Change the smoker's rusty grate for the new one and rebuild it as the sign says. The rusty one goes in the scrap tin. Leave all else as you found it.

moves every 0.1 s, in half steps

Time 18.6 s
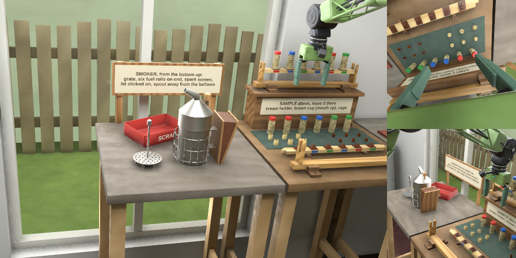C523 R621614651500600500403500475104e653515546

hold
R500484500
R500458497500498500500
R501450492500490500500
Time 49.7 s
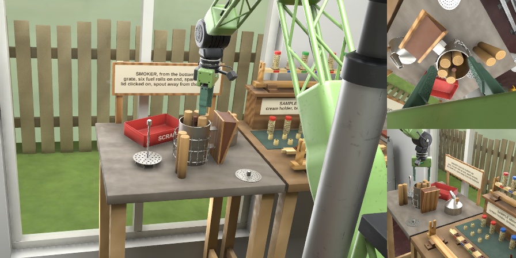C523 R521626587500600500473500404072e553497498

R500498500
hold
hold
hold
hold
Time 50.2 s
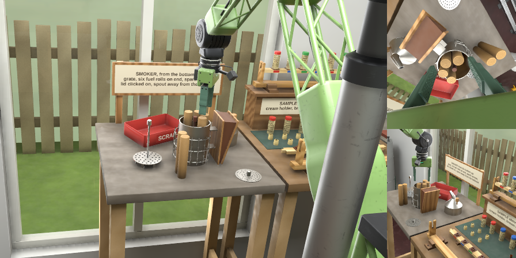C523 R521626587500600500473500404072e553497498

R500520500
R500540500
R498546501
R499536498
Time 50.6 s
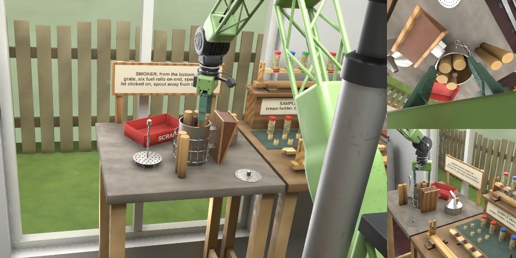C523 R521633588500600500473500404072e552499501

R500522500
hold
hold
R500498500500500500481
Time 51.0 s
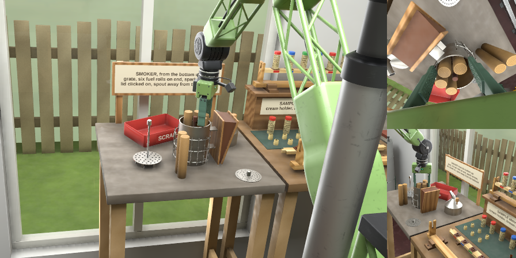C523 R521636587500600500473500404072e552500502

hold
hold
hold
hold
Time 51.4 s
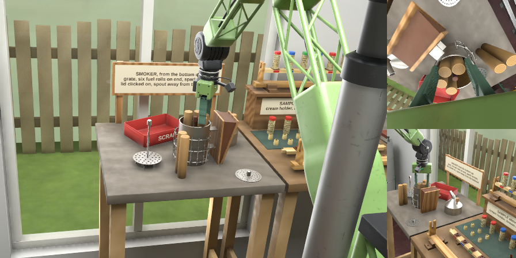C523 R521636587500600500473500404056e552500502

hold
hold
R500500500500500500507
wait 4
R500468500
R500432500
R500408497
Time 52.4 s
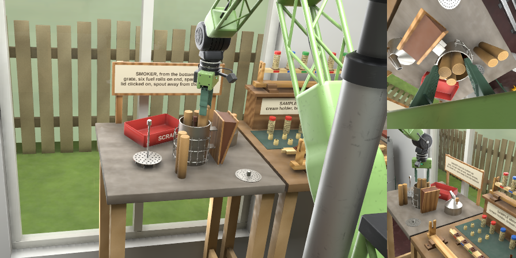C523 R521625587500600500473500404056e553497499

R500400500
R500394500
R500396500
R500418500
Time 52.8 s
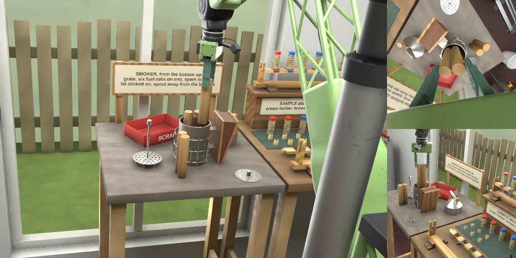C523 R521603587500600500473500404056e556491490

R500442500
R500472500
hold
hold
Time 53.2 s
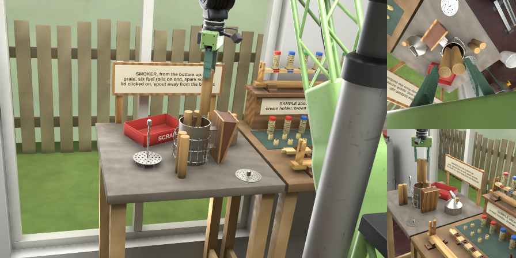C523 R521597587500600500473500404056e557489487

R509500485501510502500
R519500470501522502500
R527498456500530500500
R530500454499534498500
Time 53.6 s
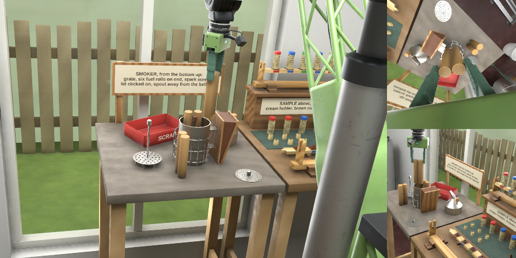C523 R526598580500600500457500410056e560486482

R532500450500534500500
R533500448500534500500
R530506451500534500500
R527518456500530500500
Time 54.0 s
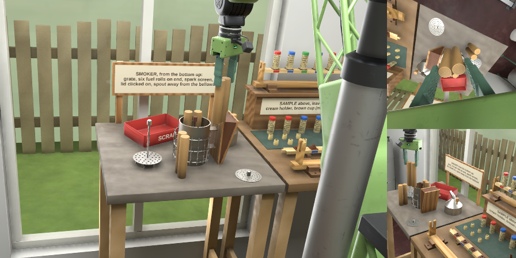C523 R533599569500600501435501424056e564481473

R521540468500522500500
R512566483499512498500
R505588493499506498500
R502598499
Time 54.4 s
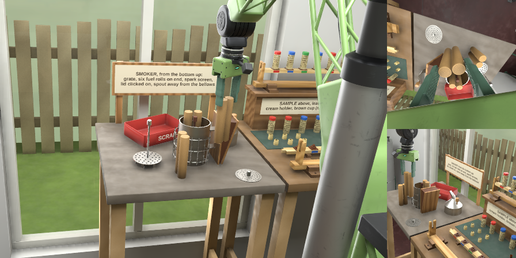C523 R535615565500600501428501430056e564482475

R500602500
R500600500
R500588500
R500572500
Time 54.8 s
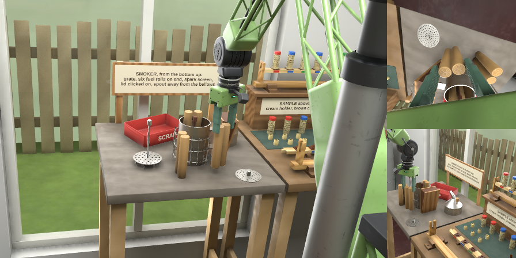C523 R535636566500600500428501430056e560489487

R500550500
R500530500
R500514500
hold
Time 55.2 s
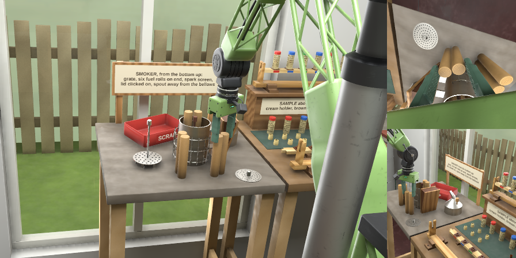C523 R535642566500600501428501430056e558492492

hold
R500500500500500500512
hold
hold
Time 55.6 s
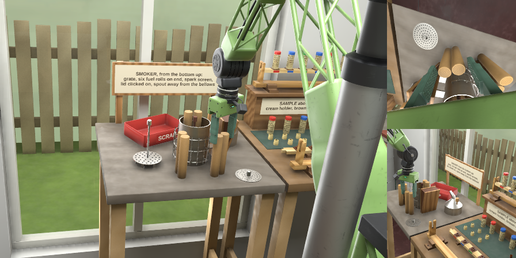C523 R535642566500600501428501430068e558492492

hold
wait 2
R500470500
R497440502
R490426513500506500500
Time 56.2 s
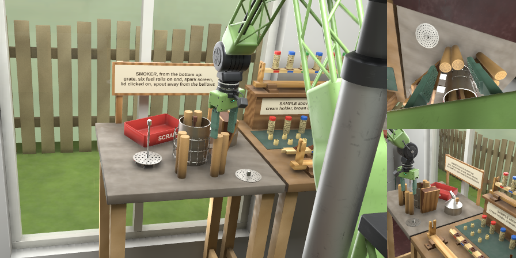C523 R535635566500600501428501430068e560489488

R479436529500514500504
R466458547500522500500
R454480562500530500500
R449500574500534500500
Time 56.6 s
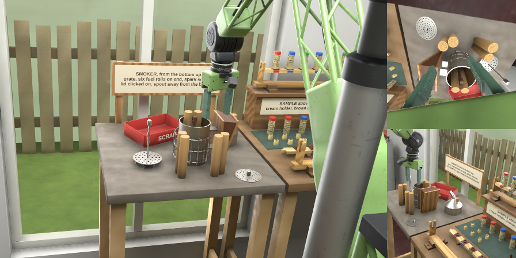C523 R528625576501600500418501443072e557490489

R447504572500534500500
R446504573501534502500
R449506571501534502500
R459504555500526500500
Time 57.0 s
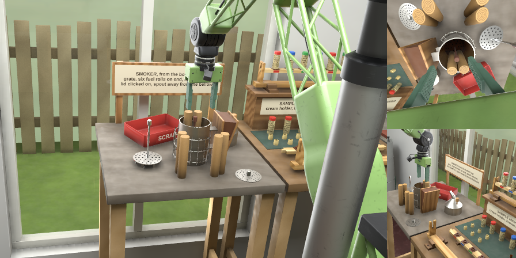C523 R516625591500600500406501467072e550499501

R471504538500518500500
R485502520
R497500505501502502500
hold
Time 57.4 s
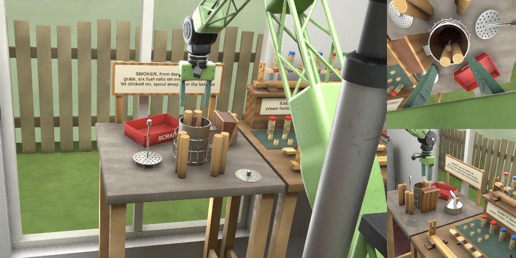C523 R512626597500600500403500475072e548503505

hold
hold
hold
hold
R500520500
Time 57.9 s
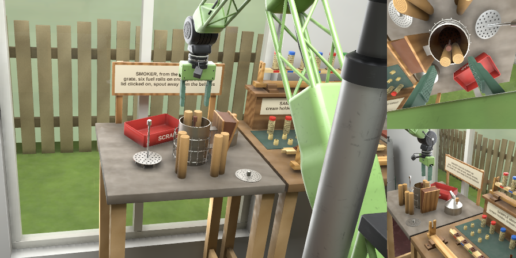C523 R512626597500600500403500475072e548503504

R499540498
R498546501
R500536500
R500520500
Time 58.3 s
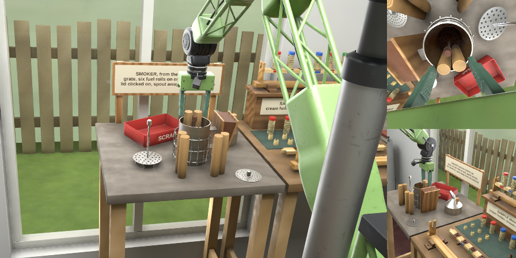C523 R512635597500600500403500475072e547506508

hold
hold
R500500500500500500481
hold
hold
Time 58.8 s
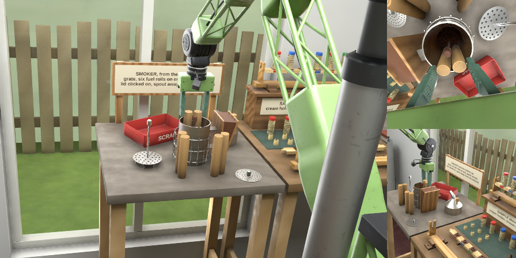C523 R512635597500600500403500475059e546506508

hold
hold
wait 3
R500468500
R500434500
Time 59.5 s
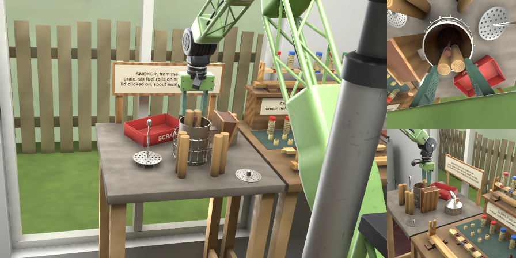C523 R512633597500600500403500475056e547505507

R502406499
R500398500
R500394500
R500396500
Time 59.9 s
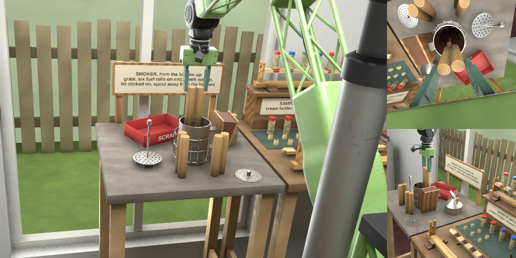C523 R512611597500600500403500475056e550498499

R500418500
R500442500
R498472501
R500492500
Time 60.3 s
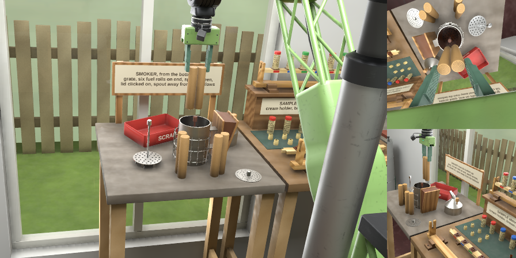C523 R512597597500600500403500475056e551495495

hold
hold
hold
R504500528
R506500556
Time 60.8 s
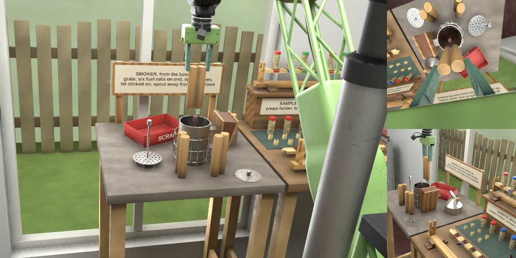C523 R512597599500600500403500475056e551496497

R509506579
R511502585
R511514578
R507532558
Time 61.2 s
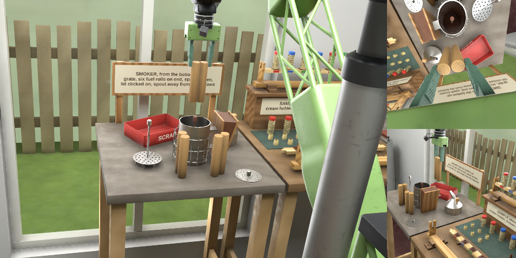C523 R515598616500600500403500475056e551507510

R505554532
R504576515
R501590504
R498596501
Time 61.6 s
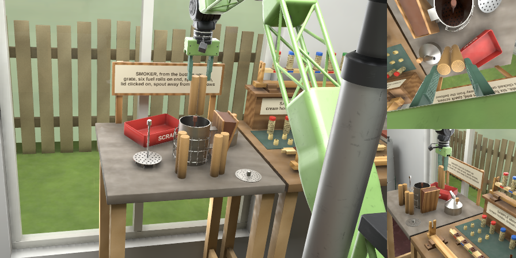C523 R515614621500600500403500475056e549513517

R500596500
R500594500
R500578500
R500564500
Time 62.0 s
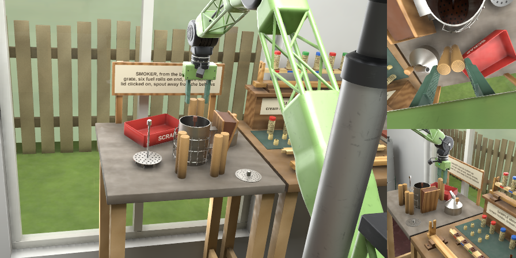C523 R515635621500600500403500475056e548519523

R500544500
R502526499
R500512500
R500504500
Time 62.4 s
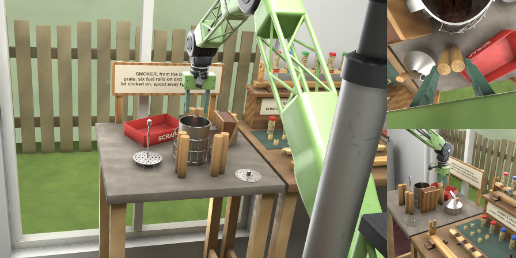C523 R515641621500600500403500475056e547522525

hold
hold
R500500500500502500512
hold
hold
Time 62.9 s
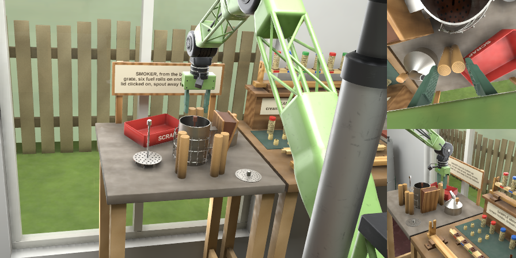C523 R515641621500600500403500476065e547522525

hold
hold
hold
hold
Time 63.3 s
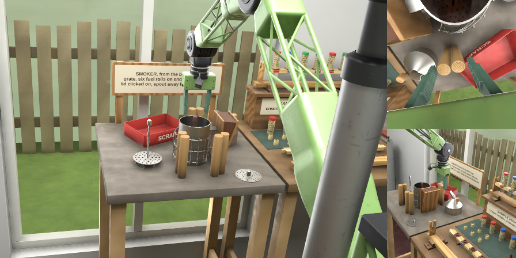C523 R515641621500600500403500476068e547522525

R500470500
R500440497
R501428482
R497438464500500500468
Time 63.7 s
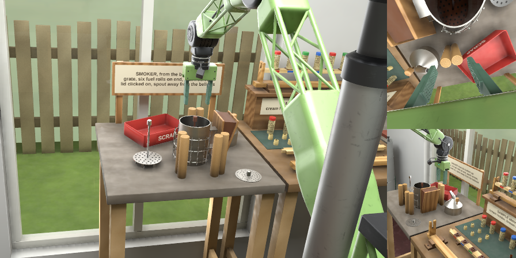C523 R515631620500600500403500476068e548517521

R496462437
R497488416
R496506404
R494510403
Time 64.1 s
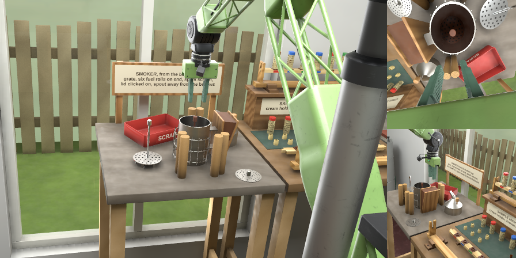C523 R514627602500600501403500476036e549505508

R497508421
R499506444
R499506473
hold
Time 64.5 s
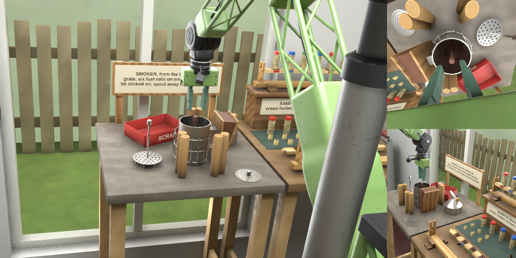C523 R514628589500600501403500476036e549499500

R500500500
hold
hold
hold
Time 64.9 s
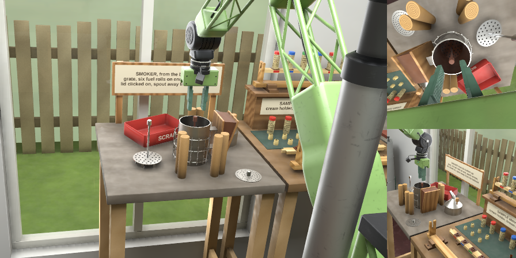C523 R514628589500600500403500476036e549499500

hold
hold
R500524503498498501500
R500548503
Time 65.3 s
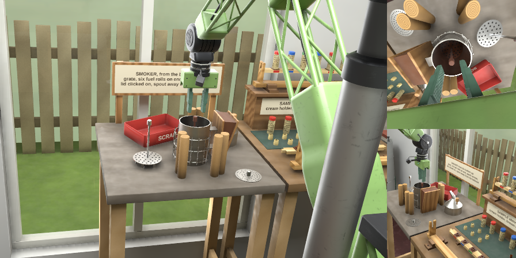C523 R514632590500600500403500475036e549500502

R500554503
R500542497
R500526500
hold
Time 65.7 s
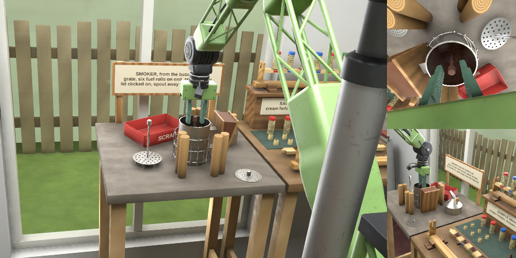C523 R514640590500600500403500475036e547504506

hold
R500498500500500500464
hold
hold
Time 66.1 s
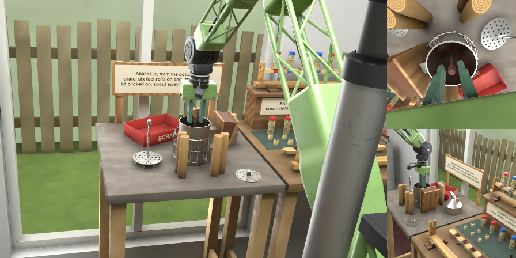C523 R514640590500600500403500475021e547504506

hold
hold
hold
hold
hold
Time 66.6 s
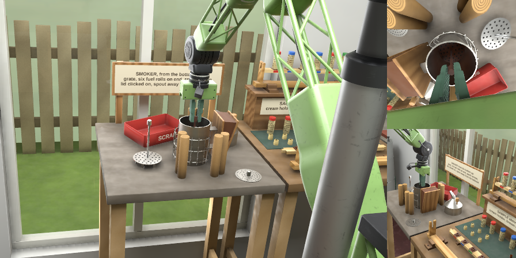C523 R514640590500600500403500475013e547504506

R500468500
R500434500
R500408497
R500400500
